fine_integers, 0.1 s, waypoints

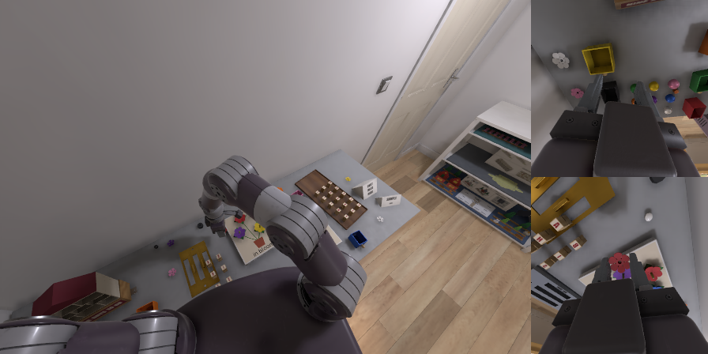R 410 54 94, 0 0 -100, 100 -9 0, 36. L 119 582 113, 0 0 -100, -7 -100 0, 58. Base. Head -17 50. Camera 15 -19 868, 62 -19 -76, -30 -96 0
40963,5372,9354,-23148,-21197,-13,3552,11856,58175,11328,31385,-1173,62,5831,0,0,0,-3001,8694

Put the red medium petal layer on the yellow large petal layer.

41137,-2635,10103,-26631,-16702,113,3514,11862,58166,11342,31394,-1172,70,5831,41,-33,-8,-2984,8694
